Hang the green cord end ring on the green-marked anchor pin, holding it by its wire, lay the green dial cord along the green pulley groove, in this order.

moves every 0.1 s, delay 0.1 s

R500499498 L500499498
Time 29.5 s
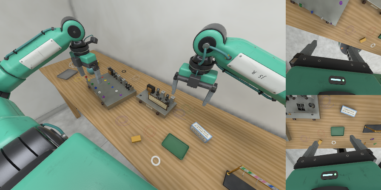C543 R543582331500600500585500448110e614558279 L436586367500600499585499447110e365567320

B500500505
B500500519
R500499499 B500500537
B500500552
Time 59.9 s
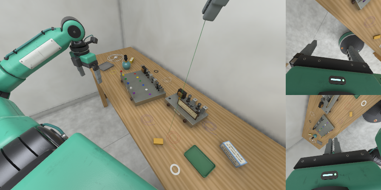C543 R530511316491591541487540409007e610500256 L436585367500600499585499447110e365567321

hold
hold
hold
hold
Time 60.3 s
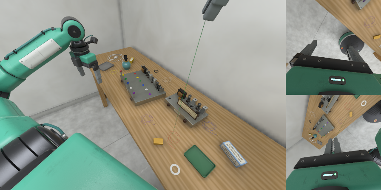C543 R530511316491591541487540409007e610500256 L436585367500600499585499447110e365567321

hold
hold
hold
hold
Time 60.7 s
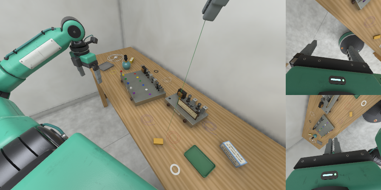C543 R530511316491591541487540409007e610500256 L436585367500600499585499447110e365567321

hold
hold
hold
hold
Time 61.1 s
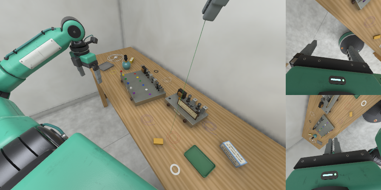C543 R530511316491591541487540409007e610500256 L436585367500600499585499447110e365567321

hold
hold
hold
hold
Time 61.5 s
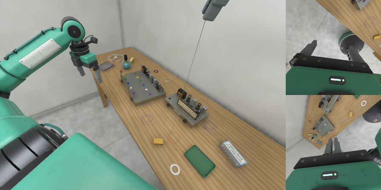C543 R530511316491591541487540409007e610500256 L436585367500600499585499447110e365567321

hold
B501503500
B503510500
B505519500
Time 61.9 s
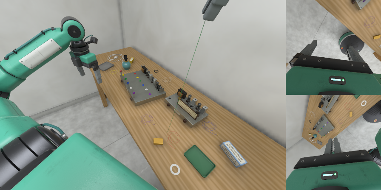C543 R530511316491591541487540409007e609500257 L436585367500600499585499447110e364567322

B508526500
B510533500
B512540500
B514547500
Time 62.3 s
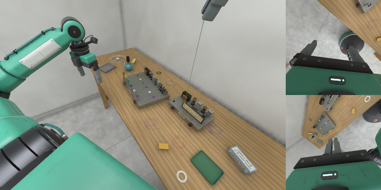C543 R529511317491591541487540409007e608500258 L436585367500600499585499447110e363567323

B516552500
B517557500
B518561500
B519565500
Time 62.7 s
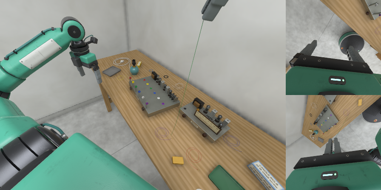C543 R529511317491591541487540409007e610500256 L436585367500600499585499447110e364567321

B520567501
B520568501
B520568500
B520568500
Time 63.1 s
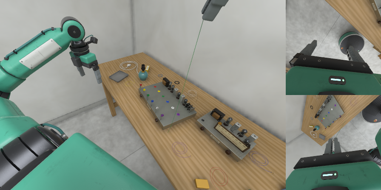C543 R530511317491591541487539409007e608500258 L436586367500600499585499447110e362567323

B520567500
B519564500
B518561500
B517557500
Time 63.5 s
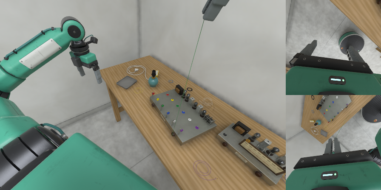C543 R530511316491591541488539409007e609500258 L436586367500600499585499447110e363567323

B516551500
B514545500
B511539500
B509533500
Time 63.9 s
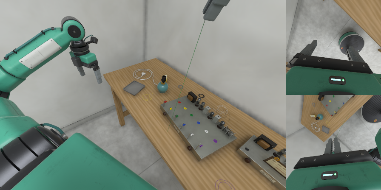C544 R530511316491591541487539409007e610500256 L436586366500600499585499447110e364567322

B507525500
B505517500
B503509500
hold
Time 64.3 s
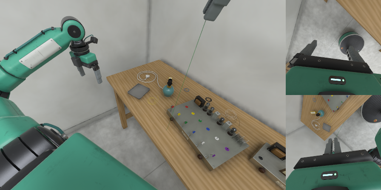C544 R530511316491591541487539409007e612500255 L437586366501600499585499447110e365567320

hold
hold
hold
hold
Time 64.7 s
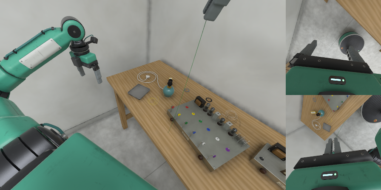C543 R530511316491591541487540409007e610500256 L436585367500600499585499447110e364567321

hold
hold
hold
hold
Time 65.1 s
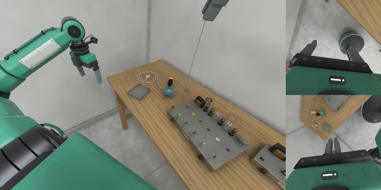C543 R530511316491591541487540409007e610500256 L436585367500600499585499447110e365567321

hold
hold
hold
hold
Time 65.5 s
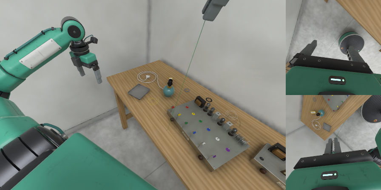C543 R530511316491591541487539409007e610500256 L436585367500600499585499447110e365567321

hold
hold
hold
hold
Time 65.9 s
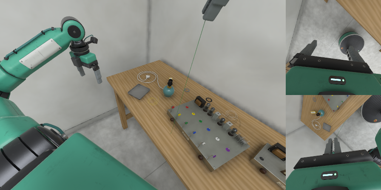C543 R530511316491591541487540409007e610500256 L436585367500600499585499447110e365567321

hold
hold
hold
hold
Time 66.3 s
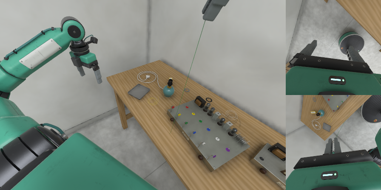C543 R530511316491591541487540409007e610500256 L436585367500600499585499447110e365567321

hold
hold
hold
hold
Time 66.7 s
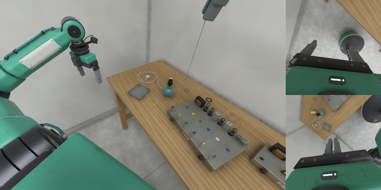C543 R530511316491591541487540409007e610500256 L436585367500600499585499447110e365567321

hold
hold
hold
hold
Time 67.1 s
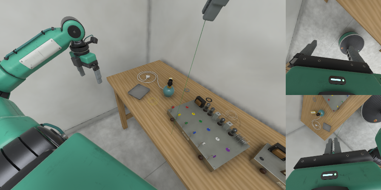C543 R530511316491591541487540409007e610500256 L436585367500600499585499447110e365567321

R501512498499500500500
R501526498497500499500
R502540499495500499500
R502550499494500499500
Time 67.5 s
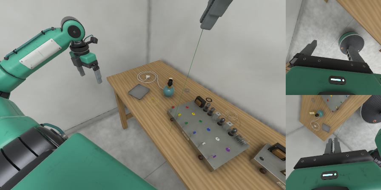C543 R530519317492592538488537408007e613504258 L436585367500600499585499447110e365567321

R503559498493500498500
R503562498493500498500
R502563498493500499500e507527513
R503563498493500498500e506527513
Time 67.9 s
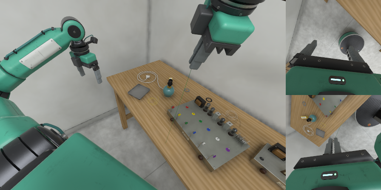C543 R531545317494596528488528405007e617515263 L436585367500600499585499447110e365567321

R504563498492500498500e504529514
R504563499492500499500e504531514
R510562501492500499500
R517560504493500498500
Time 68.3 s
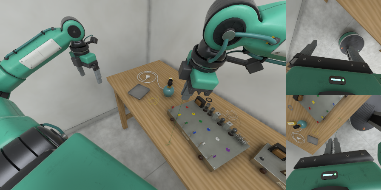C543 R533573317496598517489516402007e619528268 L436586367500600499585499447110e365567321

R525556507493500498500
R531552510494500499500
R536549513494500499500
R540546515494500499500
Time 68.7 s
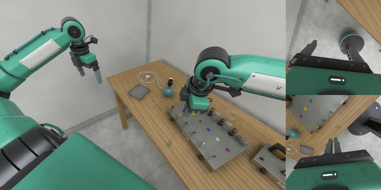C543 R544597321498600507489506401007e625543268 L436586367500600499585499447110e365568321

R540544517496500499500
R540544519497500499500
R540544522e506523496
R539542524e505521496
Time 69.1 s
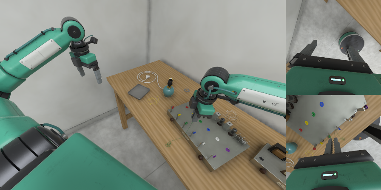C543 R561617330500600499489499401007e629554265 L436586367500600499585499447110e365568321

R534536525
R529528525
R522520521
R515513515
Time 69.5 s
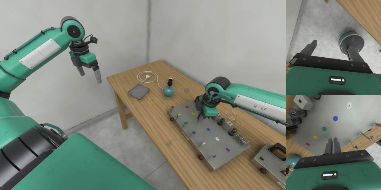C543 R575631340500600499489499401007e628562265 L436585367500600499585499447110e364567321

R507506508
hold
hold
R500498499
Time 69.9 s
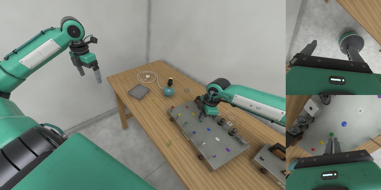C543 R578634344500600500489500401007e628563266 L436585367500600499585499447110e365568321

hold
hold
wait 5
R504503499
R508507500
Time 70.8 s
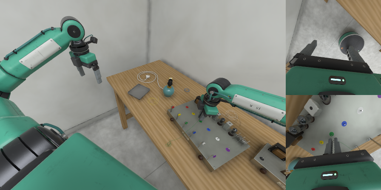C543 R578634344500600500489500401007e628563266 L436585367500600499585499447110e365567321

R509508500
R507506499
R505505499
R503504499
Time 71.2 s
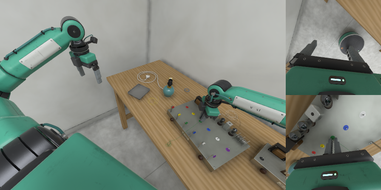C543 R581638344500600500489500401007e629565265 L436585367500600499585499447110e364567321

R502504498
R501504498
R501505499
R500505498
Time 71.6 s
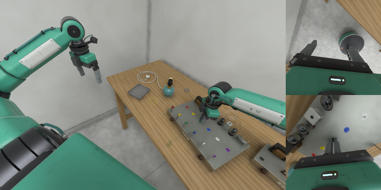C543 R582640344500600500489500401006e629566265 L436585367500600499585499447110e365567321

hold
hold
R500499499
hold
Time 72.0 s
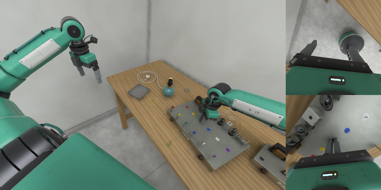C543 R582641344500600500489500401006e629566265 L436585367500600499585499447110e364567320

hold
hold
hold
hold
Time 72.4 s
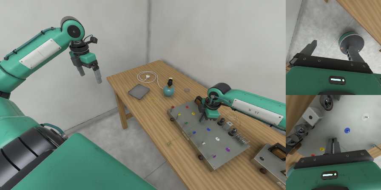C543 R582641344500600500489500401006e629566265 L436585367500600499585499447110e365567321

hold
hold
R500499498500500500510
hold
hold
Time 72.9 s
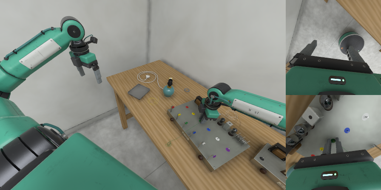C543 R582641344500600500489500401016e629566265 L436585367500600499585499447110e365567321

R501499499
R501496499
R501490499501498500500
R501486499501495500500
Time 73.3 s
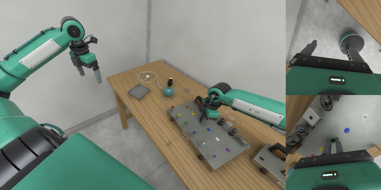C543 R582639344500600500490500400016e629565265 L436585367500600499585499447110e364567320

R502489499500491500500
R502493500500487500500
R503495500500484500500
R503495499500484500500
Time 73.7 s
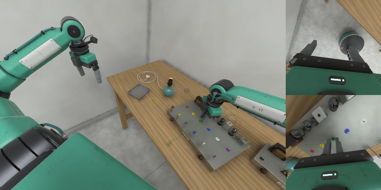C543 R583636344500600500508500400016e629564265 L436585367500600499585499447110e365567321

R503495499500485500500
R502496499500487500500
R501497499500490500500
R501497499500494500500
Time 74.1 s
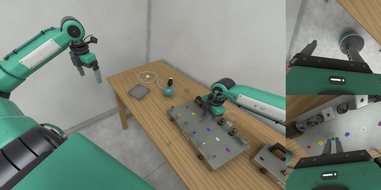C543 R584634344500600500528500404016e629563264 L436585367500600499585499447110e365567321

hold
hold
hold
hold
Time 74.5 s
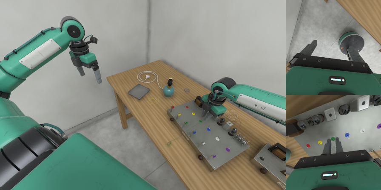C543 R584634344500600500529500404016e630563264 L436585367500600499585499447110e365567321

R496501496500496500496
R492502494500493500500
R489503492501490500500
R487503491501488500500
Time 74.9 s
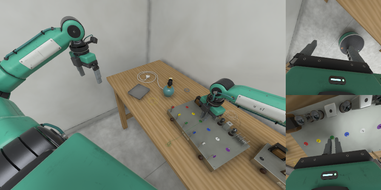C543 R581635343500600500538500408012e629563264 L436585367500600499585499447110e365567321

R488505491500489500500
R490507492500491500500
R494510495500494500500
R498511497
